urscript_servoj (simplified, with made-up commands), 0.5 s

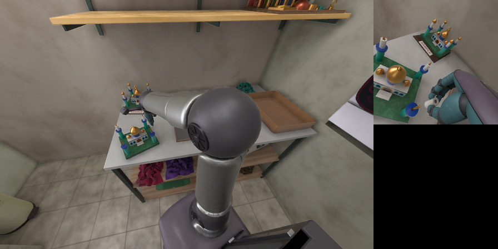R joints -10 7 -2 106 -17 31 26, 537 54 995, 0 0 -100, 99 -12 0, 8, tips 15 33 124, 24 56 125, 6 57 125, -10 43 56, -22 42 51. Torso joints 578. Base. Camera 13 116 1466, 62 -33 -71, -47 -88 0
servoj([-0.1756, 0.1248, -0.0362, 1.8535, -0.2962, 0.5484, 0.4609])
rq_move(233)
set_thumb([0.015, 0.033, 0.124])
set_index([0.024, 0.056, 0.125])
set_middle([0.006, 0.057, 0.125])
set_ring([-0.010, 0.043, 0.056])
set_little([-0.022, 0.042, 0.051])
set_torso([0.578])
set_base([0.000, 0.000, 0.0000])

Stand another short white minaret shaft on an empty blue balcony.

servoj([-0.2104, 0.1132, -0.0269, 1.8599, -0.3291, 0.5728, 0.5243])
rq_move(255)
set_thumb([0.016, 0.043, 0.121])
set_index([0.023, 0.051, 0.123])
set_middle([0.006, 0.050, 0.123])
set_little([-0.021, 0.041, 0.051])
